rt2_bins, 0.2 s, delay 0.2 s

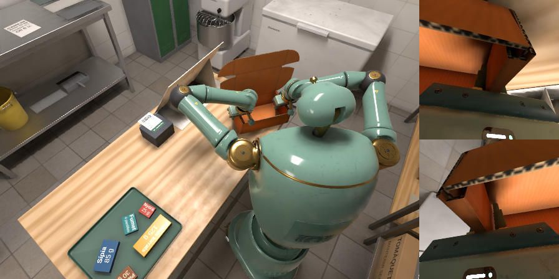R 550 -16 25, 36 6 -93, -28 96 -4, 19. L 479 222 28, 36 15 -92, -30 95 5, 13. Base. Camera -305 355 911, 59 0 -81, 0 -100 0

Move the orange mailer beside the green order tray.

0 128 128 129 129 127 128 235 128 128 130 128 128 128 234 128 128 128
